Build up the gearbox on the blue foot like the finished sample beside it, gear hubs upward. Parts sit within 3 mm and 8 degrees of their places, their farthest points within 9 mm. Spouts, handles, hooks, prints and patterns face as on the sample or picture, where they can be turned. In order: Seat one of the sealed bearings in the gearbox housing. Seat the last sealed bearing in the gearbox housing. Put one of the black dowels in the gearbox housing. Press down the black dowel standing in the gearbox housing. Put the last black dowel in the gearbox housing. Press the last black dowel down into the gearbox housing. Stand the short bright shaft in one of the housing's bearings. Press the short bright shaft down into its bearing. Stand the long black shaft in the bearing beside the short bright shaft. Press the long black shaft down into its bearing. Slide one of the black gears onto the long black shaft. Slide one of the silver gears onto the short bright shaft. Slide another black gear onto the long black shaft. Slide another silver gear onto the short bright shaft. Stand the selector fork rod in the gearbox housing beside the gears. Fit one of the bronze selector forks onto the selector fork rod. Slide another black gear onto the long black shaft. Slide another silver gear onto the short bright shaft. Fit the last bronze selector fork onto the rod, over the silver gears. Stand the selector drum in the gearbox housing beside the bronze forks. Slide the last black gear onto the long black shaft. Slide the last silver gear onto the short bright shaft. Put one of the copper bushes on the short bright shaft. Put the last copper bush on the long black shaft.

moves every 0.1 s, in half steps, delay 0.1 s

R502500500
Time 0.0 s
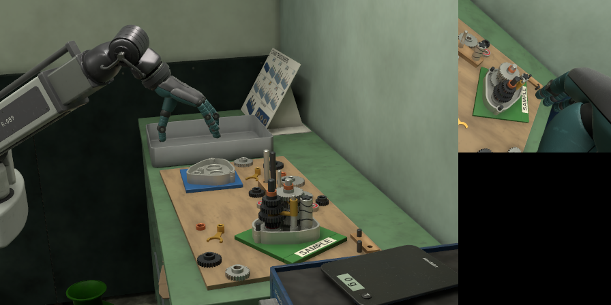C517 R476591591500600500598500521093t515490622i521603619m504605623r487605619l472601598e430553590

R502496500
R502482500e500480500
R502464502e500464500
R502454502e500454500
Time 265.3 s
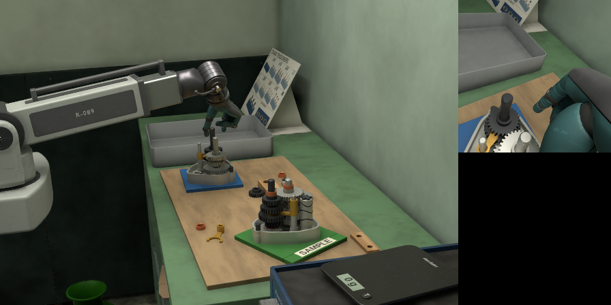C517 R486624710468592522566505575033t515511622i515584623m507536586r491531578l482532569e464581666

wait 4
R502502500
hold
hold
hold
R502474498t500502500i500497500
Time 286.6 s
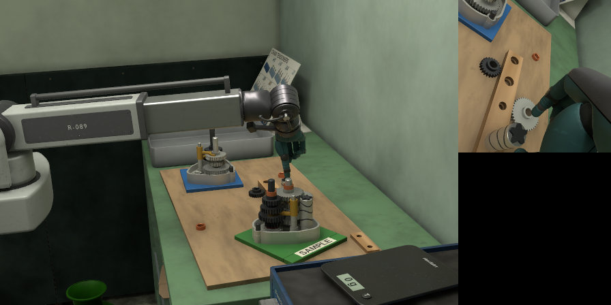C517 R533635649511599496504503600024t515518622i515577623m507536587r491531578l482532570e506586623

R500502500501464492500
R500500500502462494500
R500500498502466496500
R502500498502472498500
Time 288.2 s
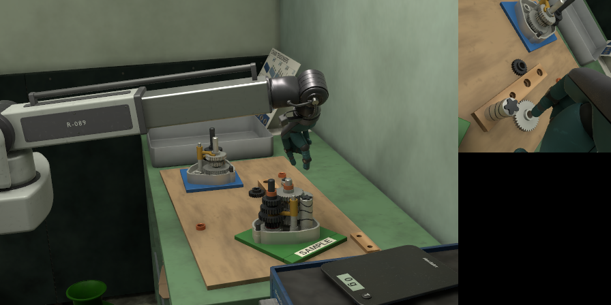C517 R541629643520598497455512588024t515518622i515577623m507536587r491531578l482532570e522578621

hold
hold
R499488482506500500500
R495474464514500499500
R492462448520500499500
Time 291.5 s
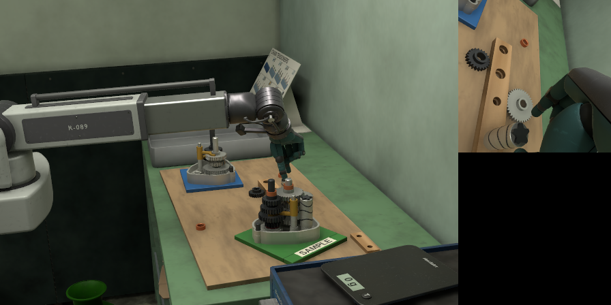C517 R533638650516598492525504597024t515518622i515577623m507536587r491531578l482532570e497587625

R502534500
R500518500
R500506500
hold
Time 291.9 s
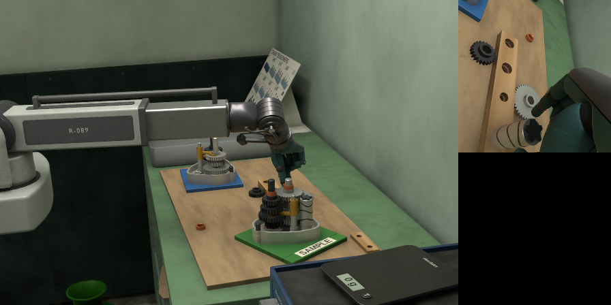C517 R533643650516598492525503597024t515518622i515577623m507536587r491531578l482532570e497593625

hold
Rt501502500i500499500
Rt501505500i500495500
Rt500509500i500492500
Rt500511500i500490500
Rt499510500i500491500
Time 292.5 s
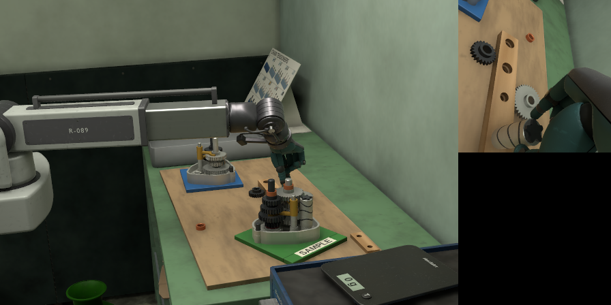C517 R533643650516598492525503597015t515523622i515571623m507536587r491531578l482532570e497593625

Rt500501499i500501500m500500499
Rt501505498i501496499m500498496r500499497l501500498
Rt502512495i502489497r500499496l501499496
Rt502514495i502487497m500498496r500499496l502499496
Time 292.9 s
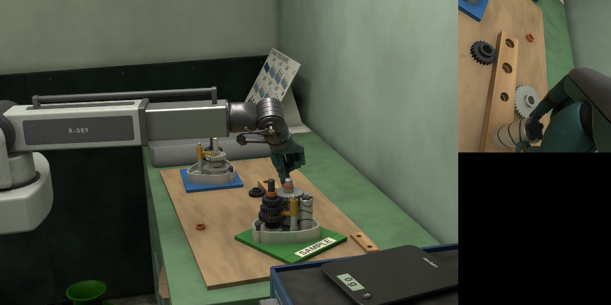C517 R533643650516598492525504597010t515527621i516567622m507536585r491531577l482532569e497593625

Rt502516495i502485497m500498496r500499496l502499496
Rt501515496m500498496r500499496l501500496
Rm500499496r500499496l501499496
Rm500499496r500499496l501499496
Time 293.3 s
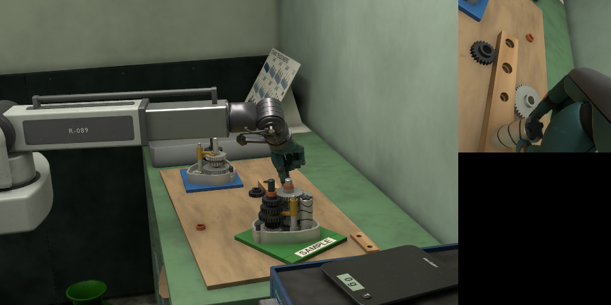C517 R533643650516598492525503597007t515528621i516566623m507533580r492530573l483531563e497593625

R502496500m500499496r500499496l501500496
R502480500m500499496r500499496
R500462500m500499496r500499496
R490456507500496498500m500499496r500500496l500500498
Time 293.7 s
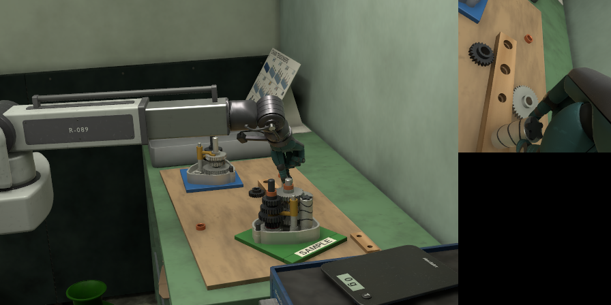C517 R533641650516598492525504597006t515528621i516566623m507532576r492528568l484531559e497591625

R479456516500492496500
R464466531500484494500m500500497r500500497
R451474544500476494500
R438480555499470492500t502515495m500501498r500500497
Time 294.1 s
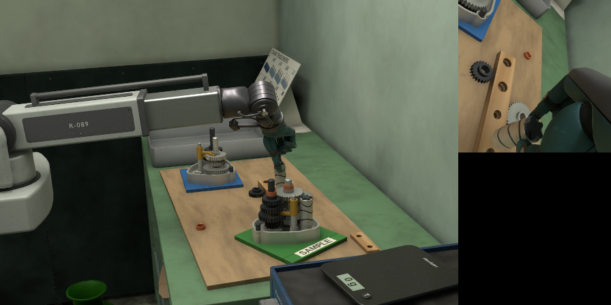C517 R527633655520598493517503599006t515528621i516566623m507532572r492528566l484531557e493585628

R430478561499466492500
R428476561500464494500
R429476563502462494500
R429476563502464496500
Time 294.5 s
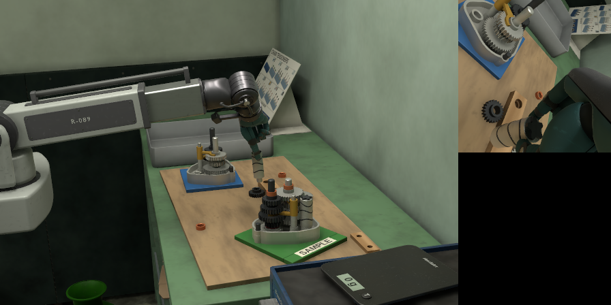C517 R512628668527596499491504600006t516528621i516566623m507532570r492528565l484531556e482581637

R429476563502464498500
R429476563502462500500
R429476563500462502500
R431476563498464504500
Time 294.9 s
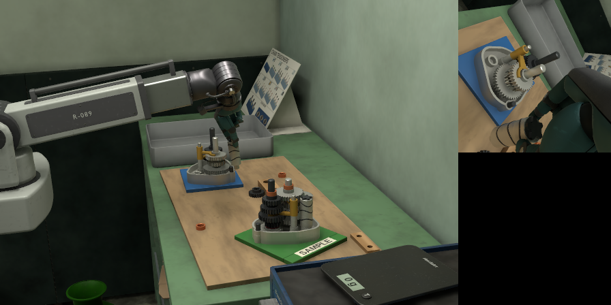C517 R496624683528596507464504593006t516528621i516566623m507533570r492528565l484531556e473578647

R431474565497464508500
R433474563497464510500
R434478563495464510500t501517495i502483496r500501498
R442486556495468510500
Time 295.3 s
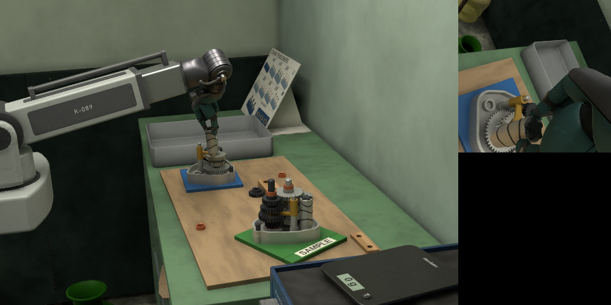C517 R481619697521597511440504580006t516528621i516566623m507533570r492528565l483531556e468573661

R448496550495472508500
R466518533496482506500
R485532517498490504500
R496522504
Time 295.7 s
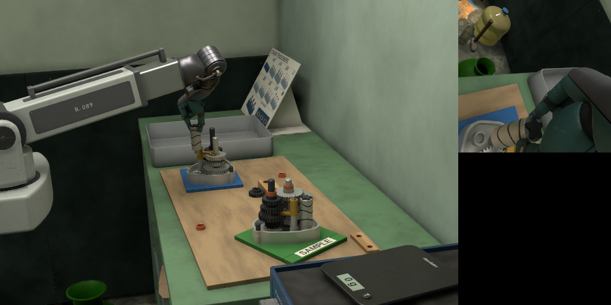C517 R471621707515598510427504568006t516529622i516567623m507533570r492529564l483531556e465573673

R500506498
hold
R502498498
hold
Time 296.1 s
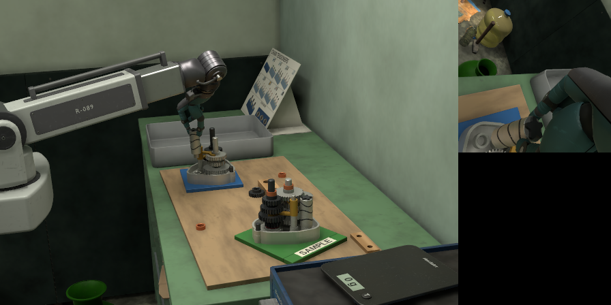C517 R470623707514598511426504567006t516528622i516567623m507533570r492529564l483531556e465576674

hold
hold
R502496496
hold
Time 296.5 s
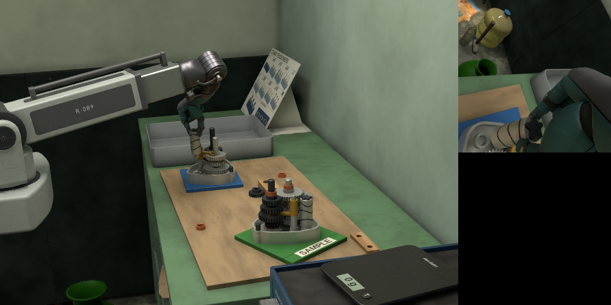C517 R470623707514598511426503567006t516528622i516567623m507533570r492529564l483531556e465576674

R502496498
hold
hold
R504502500502502504500
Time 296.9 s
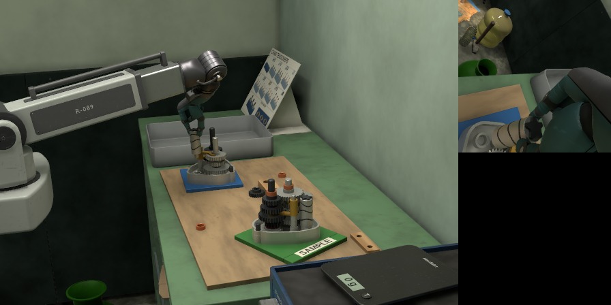C517 R470623707514598511426503567006t516528622i516567623m507533570r492529564l483531556e465576674

R504510502502504506500
R504524502502504504500
R502534500502502502500
R502538498
